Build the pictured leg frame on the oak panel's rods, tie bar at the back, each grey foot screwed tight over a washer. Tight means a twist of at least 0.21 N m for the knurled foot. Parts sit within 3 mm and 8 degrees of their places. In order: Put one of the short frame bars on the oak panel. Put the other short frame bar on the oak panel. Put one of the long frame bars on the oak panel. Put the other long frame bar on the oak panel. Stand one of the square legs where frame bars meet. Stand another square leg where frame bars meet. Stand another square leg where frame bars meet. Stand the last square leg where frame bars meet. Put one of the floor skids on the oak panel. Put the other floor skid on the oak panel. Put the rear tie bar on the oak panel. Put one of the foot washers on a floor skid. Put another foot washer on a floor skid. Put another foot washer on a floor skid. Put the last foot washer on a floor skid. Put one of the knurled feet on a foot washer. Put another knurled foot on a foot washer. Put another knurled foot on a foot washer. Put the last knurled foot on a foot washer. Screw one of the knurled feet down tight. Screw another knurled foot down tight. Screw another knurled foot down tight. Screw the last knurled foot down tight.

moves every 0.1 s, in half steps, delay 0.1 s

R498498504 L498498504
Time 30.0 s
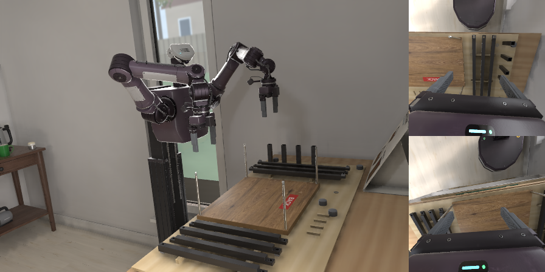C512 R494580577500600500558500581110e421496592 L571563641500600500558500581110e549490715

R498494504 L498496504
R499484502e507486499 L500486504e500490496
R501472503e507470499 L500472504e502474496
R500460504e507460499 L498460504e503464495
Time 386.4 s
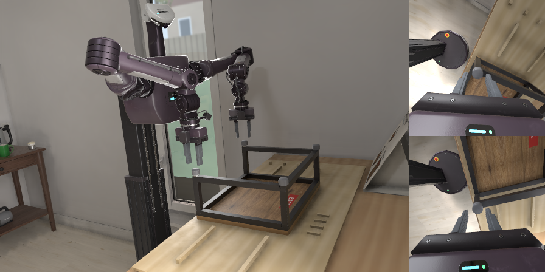C512 R484585543500600501577500436040e429487502 L538585633500600500598500482040e552496701

hold
hold
R497500501
hold
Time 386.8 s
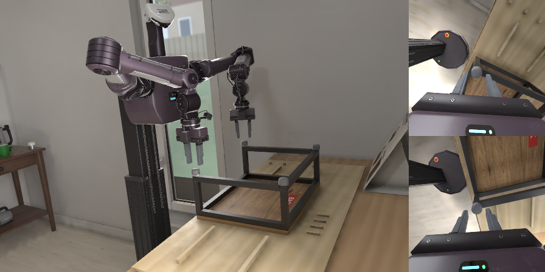C512 R484585542500600501577500436040e429487502 L539585632500600500598500482040e553496701

hold
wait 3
R497504501498496499500 L497500501500496500500
R497508501497492501500 L497502501500492500500
R499514502499490502500 L497504501500490500500
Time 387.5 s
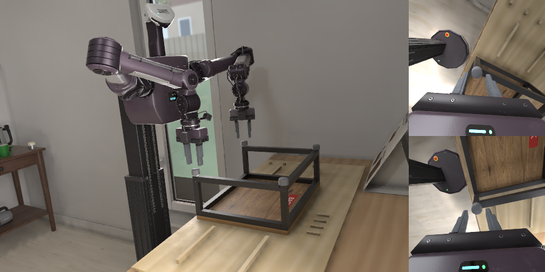C512 R484586542500600500579500438040e430487502 L539586632500600500599500485040e553496701

R499520502500492500500 L499506502500486500500
R497524501500492500500e508522493 L499506502500484500500
R497524501498492499500e510524493 L497508501500482500500
R497520501 L497512501500484500500
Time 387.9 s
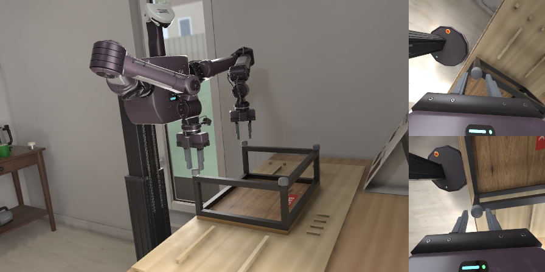C512 R484591542500600499583500444040e432491501 L539587632500600500600500497040e553497701

R499516502 L497516501500486500500
R499508502 L497518501500488500500e505500489
L497518501500492500500
L499516502
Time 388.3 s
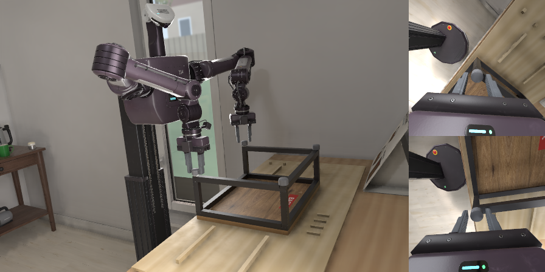C512 R484593542500600499583499444040e433491501 L539591632500600500600500506040e554498699

L497514501
L497508501
hold
hold
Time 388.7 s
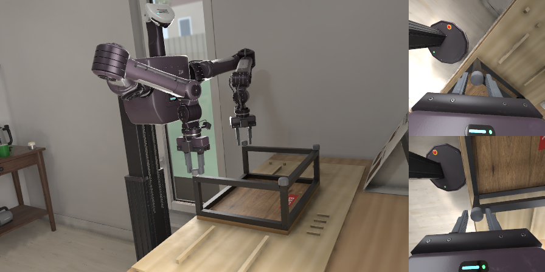C512 R484593543500600499583499444040e433491501 L539594632500600500600500506040e554499699

R497498501500500500485 L497498501500500500484
hold
hold
hold
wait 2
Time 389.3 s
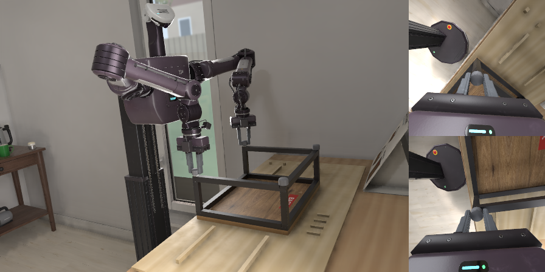C512 R484593542500600499583500444028e433491501 L539594632500600500600500506028e554499699

R497500501500506500500 L497500501500506500500
R499500502500542500497 L497500501500544500500
R499500502500582500500 L497500501500584500500
R497500501500598500500 L497500501500602500500e502490496
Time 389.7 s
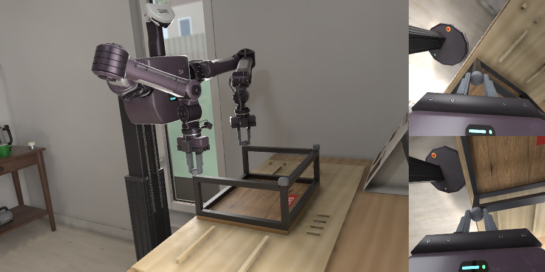C512 R484593542500600499568500427028e433493501 L539594632500600500598500483028e554499699

R497500501500600500500 L498498499500606500500
R497500501500602500500e497506497 L498498499500606500500
R497500501501602498500 L498498499498604499500
R498500504500600500500 L497498501498604499500e498490495
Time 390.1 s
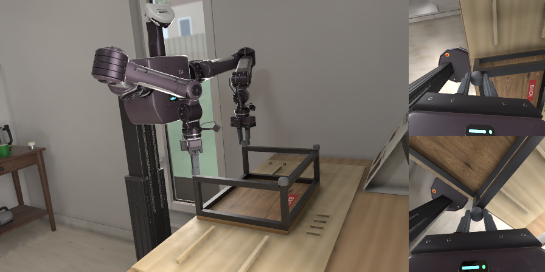C512 R484593542499600500498500400028e432495500 L539594632500600500556500417028e554497698

R498500504500600500500 L497498501500604500500
R498500504500602500500e503504499 L498498499500604500500
R498498504500602500500 L498498499499604502500
R498498504500600500500 L498498499499606502500e501490494
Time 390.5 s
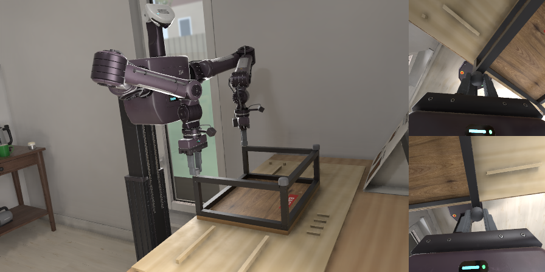C512 R484593542499600500428499430028e432496500 L539594632500600501480501402028e554495697

R498498504500600500500 L498498499498606499500
R498498504500600500500 L498498499498604499500
R498498504500602500500e500504500 L498498499497604501500e500492496
R498498504500602500500 L498498499497606501500e499502502
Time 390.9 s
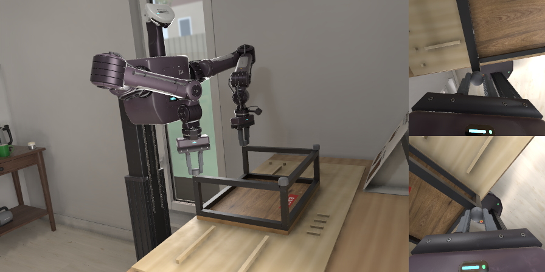C512 R484593542499600500400499500028e431498499 L539594632500600501415501447028e554493697

R498498504500600500500 L498498499499606502500
R500498504500600500500 L498498499499604502500
R500498504500602500500e504504500 L498498499497604501500
R500498504501602498500 L498498499497604501500
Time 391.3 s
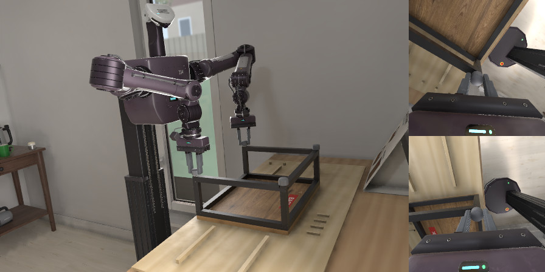C512 R484593542500600500428499570028e430500499 L539594632500600501403500524028e554493697

R500498504501600498500 L498498499500606500500
R501498503500600500500e504502500 L498498499500606500500e503504499
R501498503500600500500 L498498499499604502500
R501498503500602500500 L498498499499604502500
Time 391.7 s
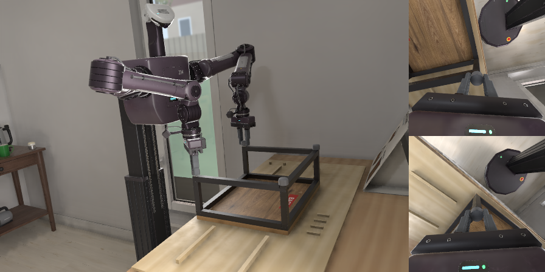C512 R484593542500600500497500600028e430501499 L539594632500600500450500587028e554494697

R501498503501596498500e504502502 L498498499500598500500
R501498503501558498500 L498498499500560500500
L497498501500520500500
R499498502500502500500
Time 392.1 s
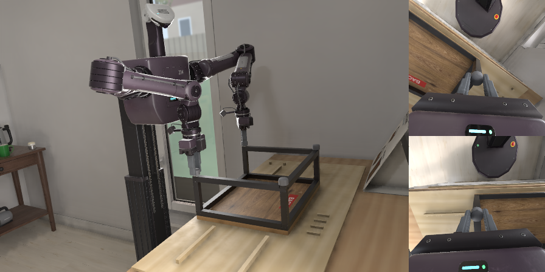C512 R484593542500600500550500587028e430501499 L539594632500600500505500600028e554493697

hold
hold
R499498502501500498508 L498498499500500500510
L498498499500500500508
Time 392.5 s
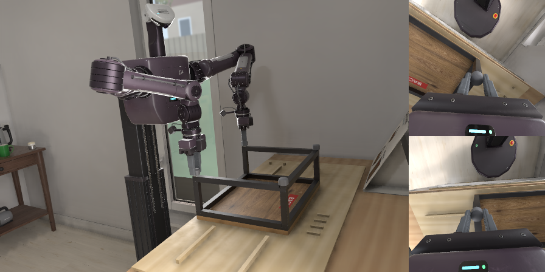C512 R484593542500600500550500586028e430501499 L539594632500600500505500600028e554493697

hold
hold
hold
R499498502
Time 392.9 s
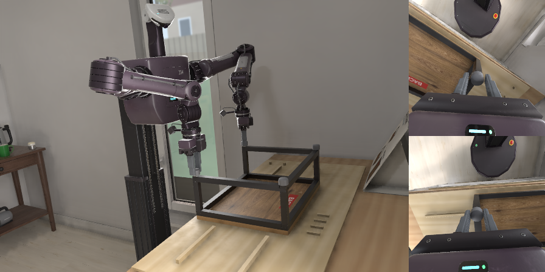C512 R484593542501600500550499586036e430501499 L539594632500600500505500600038e554493696

R499498502500492500500 L498498504500492500500
R497498501500456500500 L498498504500456500500
R497500501498418499500 L497500501500418500500
R497500501498402499500e504492500 L497500501500402500500
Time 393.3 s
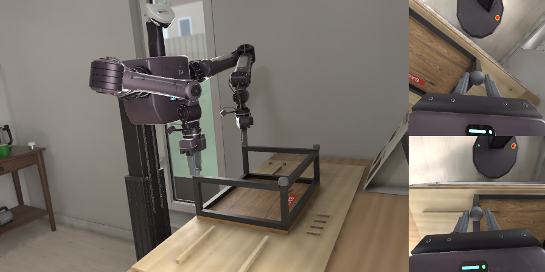C512 R484593543500600501529499596036e430501499 L539594632500600500482500598036e554494697

R497498501500398500500 L499498502500398500500
R499498502500398500500 L499498502500396500500
R499500502500398500500e504494500 L497500501500398500500
R497500501500396500500 L497500501500398500500
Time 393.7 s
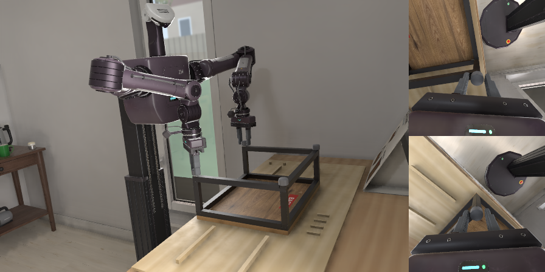C512 R484593543500600501454500589036e430500499 L539594632500600500418499557036e554497698

R497498501500398500500 L499498502501398498500e501504498
R497498501500398500500e509490504 L499498502501398498500
R497498501500398500500 L497498501500398500500
R497498501498398499500 L497500501500398500500
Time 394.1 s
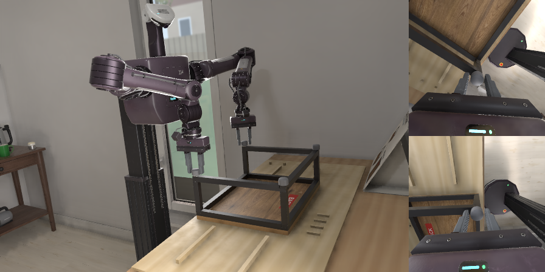C512 R484593543499600501404499529036e431498500 L539594632500600500402500482036e554498699

R499500502498398499500e508492502 L497500501500398500500e503504499
R499500502500398500500 L499498502501398498500
R497498501500398500500 L499498502501398498500
R497498501500398500500e504490502 L497500501500398500500e502504501
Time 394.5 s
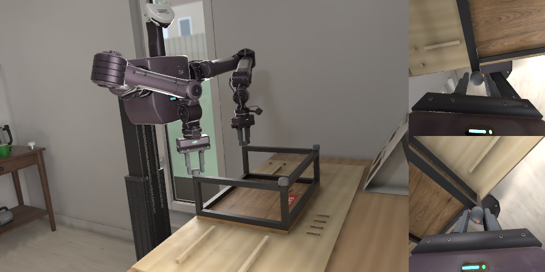C512 R484593543499600500412499453036e432497500 L539594632500600500443500418036e554500699

R497500501500398500500 L497500501500398500500
R497500501500396500500 L497498501501396498500
R499498502500396500500e505488503 L497498501500396500500
R500498500500398500500 L497500501500398500500e501502498
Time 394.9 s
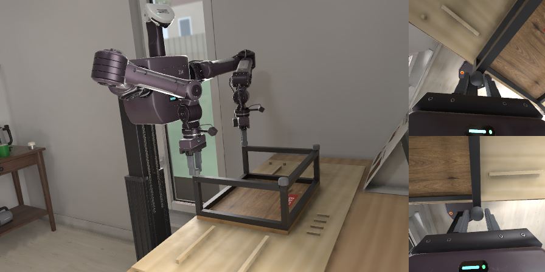C512 R484593543499600500471499404036e433495500 L539594632500600500518500402036e554501700

R497498501500398500500 L499500502500398500500
R497498501500398500500 L500498500500398500500
R497500501500398500500 L497498501500398500500
R497500501500398500500e503490503 L497498501500398500500e503502497
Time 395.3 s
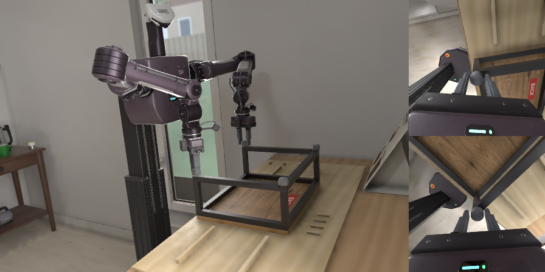C512 R484593543500600499547499412036e433493501 L539594632500600500582500443036e554503700

R497500501500398500500e500498500 L497498501500398500500
R499498502500398500500 L497500501500398500500
R499498502502398501500 L497500501500398500500e501500494
R499498502502398501500 L499498502502398501500e502486490
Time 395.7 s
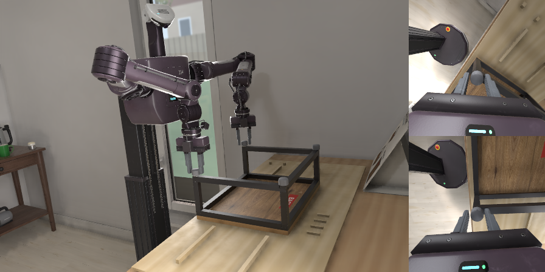C512 R484593543500600499596500470036e433493501 L539594632500600499598500518036e554503700

R498500499500404500500e499500497 L499498502500404500500
R498500499500440500500 L497500501500440500500
R497500501500480500500 L497500501500480500500
hold
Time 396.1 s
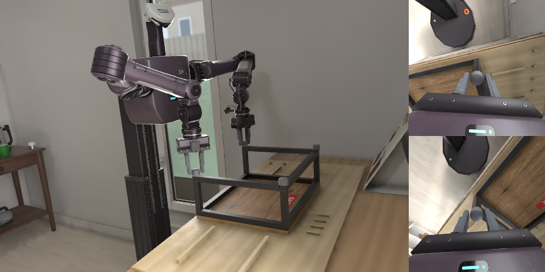C512 R484593542500600500597500526036e433493501 L539594632500600500574500567036e554502700

R497498501500502500489 L497498501500500500489
hold
hold
hold
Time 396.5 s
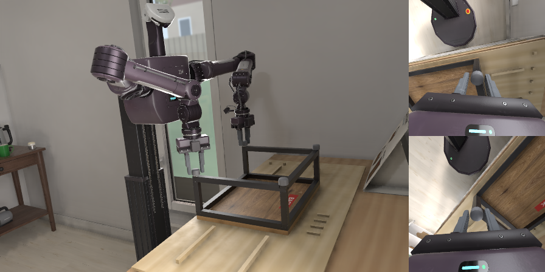C512 R484593542500600500597500525030e432493501 L539594632500600500574500567036e554502700

hold
hold
R499500502500506500500 L497500501500508500500
R499500502500544500500 L497500501500544500496
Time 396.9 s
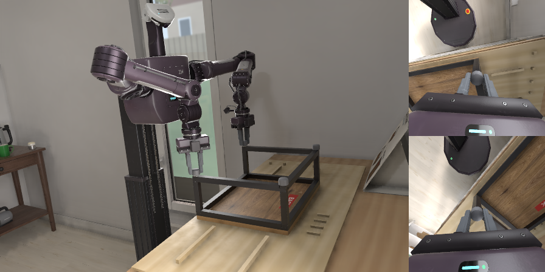C512 R484593542500600500597500525028e432493501 L539594632500600500574500567028e554502700

R499500502498584499500 L497500501500582500500e501492494
R499500502498600499500e504504500 L497500501500600500500
R499498502500602500500 L497500501500602500500
R499498502501604498500 L497500501500602500500
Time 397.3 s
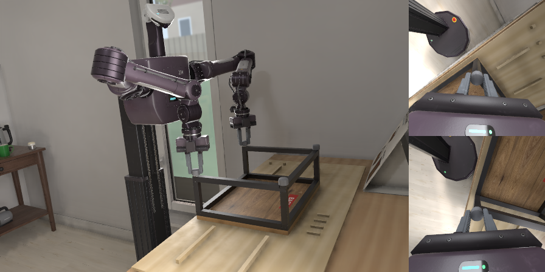C512 R484593542500600499593500464028e433494500 L539594632500600500599500512028e554500699

R499498502501604498500 L497500501500602500500e502492496
R499498502500602500500 L497500501500602500500
R499498502500602500500e504502500 L497500501500602500500
R499498502500604500500 L497500501499602502500
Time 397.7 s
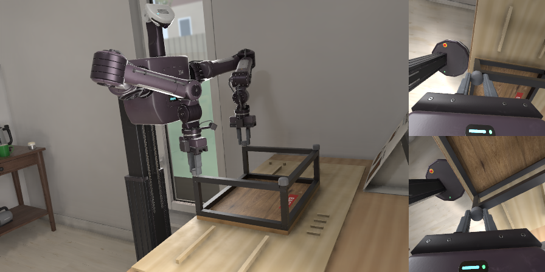C512 R484593542499600500540500409028e432496500 L539594632500600500579500438028e554499699

R499498502500604500500 L497500501499604502500e500492496
R499498502500604500500 L497498501500602500500
R499498502500604500500e504504502 L497498501500602500500
R498498504498604499500 L498498499500602500500
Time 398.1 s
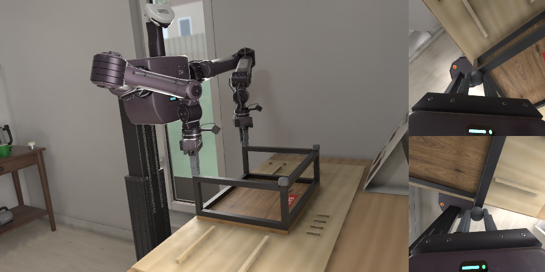C512 R484593542499600500463500407028e431498500 L539594632500600500512500401028e554498699

R498498504498604499500 L498498499500604500500e502490490
R498498504500602500500 L498498499500602500500
R498498504500602500500 L498498499500602500500
R498498504500602500500e500504500 L498498499500602500500e503490495
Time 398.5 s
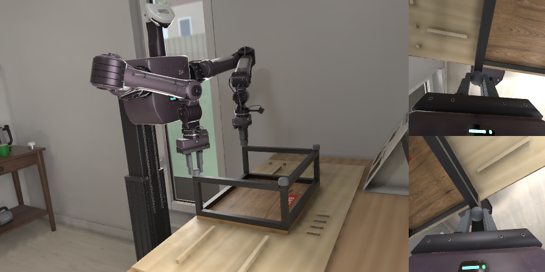C512 R484593542500600500408500461028e431500499 L539594632500600500438500421028e554496698

R498498504502604501500 L498498499500602500500
R498498504500604500500 L498498499499602502500e501490498
R498498504500602500500 L498498499499602502500
R498498504500602500500 L498498499500602500500
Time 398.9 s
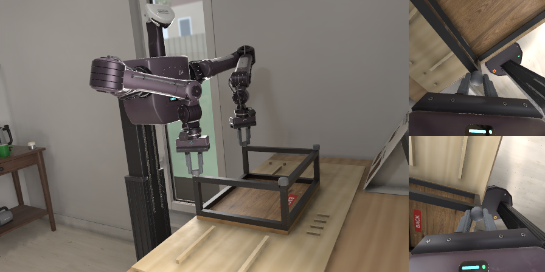C512 R484593542500600500408500538028e430501499 L539594632500600501401500488028e554494697

R498498504501604498500e500502500 L498498499499602502500e500488496
R499498502501604498500 L498498499499602502500e501500498
R499498502500604500500 L498498499498604499500
R499498502500604500500 L498498499499602502500
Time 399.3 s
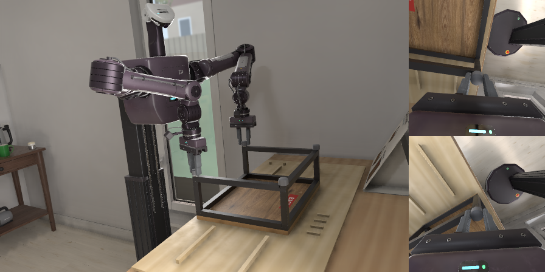C512 R484594542500600500462500593028e430502499 L539594632500600500421500562028e554494697

R499498502501602498500 L498498499500602500500
R499498502501602498500e500502500 L498498499498602499500
R499498502500596500500 L498498499500596500500
R499498502500560500500 L497498501500560500500
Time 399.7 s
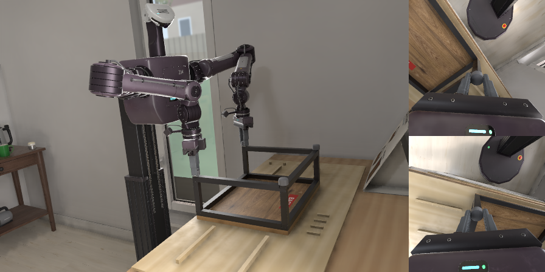C512 R484594542500600500539500592028e430503499 L539594632500600500487500599028e554493696

hold
R499498502500504500500
hold
hold
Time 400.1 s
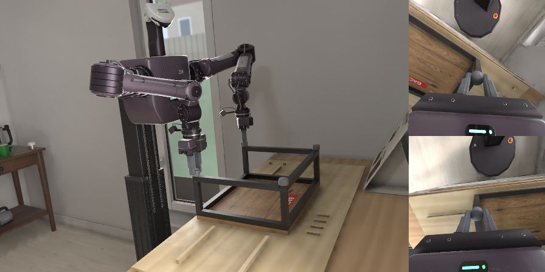C512 R484594542500600500555500584028e430503499 L539594632500600500504500600028e554493697

R499498502501498498508 L497498501499500502510
L497498501499500502508
R499498502500500500500
hold
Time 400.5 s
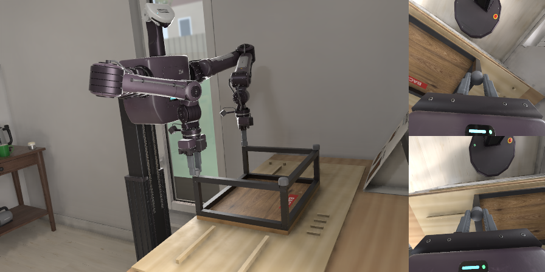C512 R484594542501600500554500584035e430503499 L539594632500600500504500600028e554493697

hold
hold
R497498501500492500500 L497498501500494500500
R497498501500456500500 L497498501500456500500
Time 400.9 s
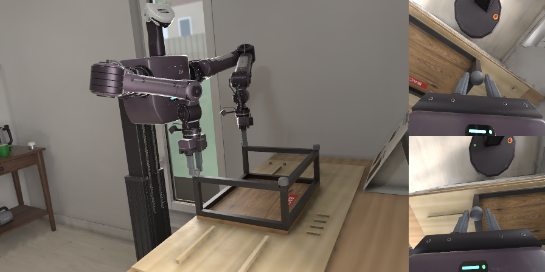C512 R484593542500600500554500584036e430503499 L539594632500600500504500600036e554493697

R499498502500418500500e501494498 L499500502501418498500
R498500504500402500500 L499500502501402498500
R497500501500398500500 L500498500500398500500
R497498501500398500500e502492501 L499498502500396500500e500504500
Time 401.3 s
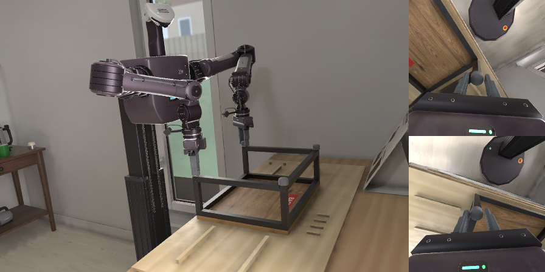C512 R484593543500600500495500600036e430503499 L539594632500600500446500584036e554495697

R497498501500398500500 L497498501500398500500
R497498501500396500500 L497498501500398500500
R499498502500398500500e505492503 L497500501500398500500e503506499
R499500502500398500500 L499500502501398498500
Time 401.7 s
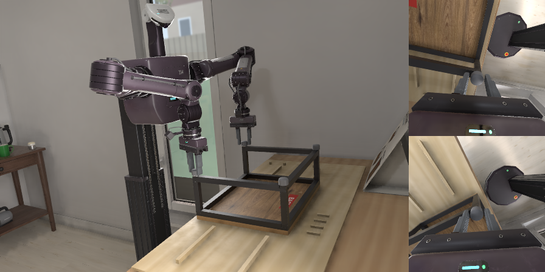C512 R484593543500600501426499567036e430501499 L539593632499600500402499521036e554496698

R497500501500398500500 L499498502501398498500
R497498501501398498500e505490504 L497498501500398500500
R497498501501398498500 L497500501500396500500e501504498
R497498501500398500500 L497500501500396500500
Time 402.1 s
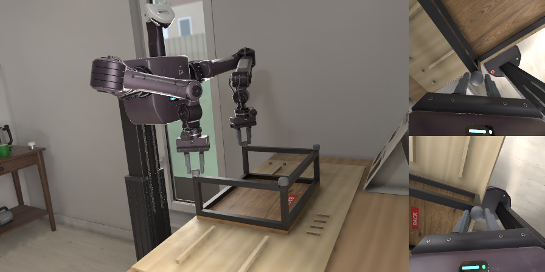C512 R484593542500600501400500495036e431499499 L539594632500600500416500446036e554498698

R497500501500398500500 L497498501501398498500
R499500502500396500500 L499498502501398498500e503504499
R499500502500398500500 L499500502500398500500
R498498499501398498500 L497500501500398500500
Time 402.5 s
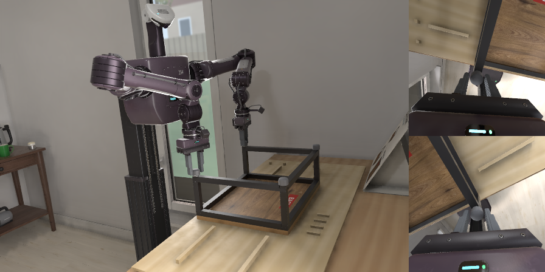C512 R484593543499600500433499426036e432498500 L539593632500600500479500402036e554499699

R497498501501398498500e501492503 L497500501500398500500e501504498
R497498501498398499500 L497498501500398500500
R497498501500398500500 L497498501501398498500
R499498502500398500500e504492502 L499500502501398498500e503504495
